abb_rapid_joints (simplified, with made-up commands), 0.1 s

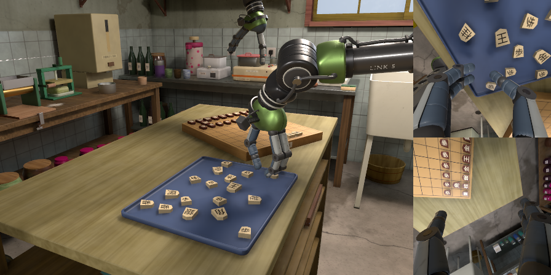R joints -1 56 30 5 -110 7, 744 -199 250, 26 0 -96, 96 -11 26, 126, tips 0 -75 146, 12 74 147, -12 74 147. L joints 21 -17 100 30 -54 130, 398 290 56, 0 -1 -100, 95 -30 0, 26, tips 0 22 146, 12 -21 146, -12 -21 146. Torso joints 805. Base. Camera 81 911 349, 58 -75 -31, -79 -61 -1
T_ROB_R: MoveAbsJ [-1.1,55.7,30.3,5.0,-110.2,7.4], v10, fine, tool0;
T_ROB_R: g_MoveTo 126.1;
T_ROB_R: Set_thumb [0.0,-74.9,145.6];
T_ROB_R: Set_index [11.5,73.7,146.7];
T_ROB_R: Set_middle [-11.5,73.7,146.7];
T_ROB_L: MoveAbsJ [20.7,-16.6,100.1,30.2,-54.1,130.4], v10, fine, tool0;
T_ROB_L: g_MoveTo 26.2;
T_ROB_L: Set_thumb [0.0,22.4,145.6];
T_ROB_L: Set_index [11.5,-21.1,146.5];
T_ROB_L: Set_middle [-11.5,-20.7,146.5];
Set_torso [804.8];
Set_base [0.0,0.0,0.0];

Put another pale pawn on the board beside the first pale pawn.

T_ROB_R: MoveAbsJ [-1.1,55.8,30.2,5.0,-110.2,7.5], v10, fine, tool0;
T_ROB_L: MoveAbsJ [33.0,-16.6,98.5,26.5,-49.6,137.0], v500, fine, tool0;
T_ROB_L: g_MoveTo 26.3;
T_ROB_L: Set_thumb [0.0,22.1,145.6];
T_ROB_L: Set_index [11.5,-20.5,146.4];
T_ROB_L: Set_middle [-11.5,-21.1,146.6];
Set_base [0.0,-0.1,0.0];
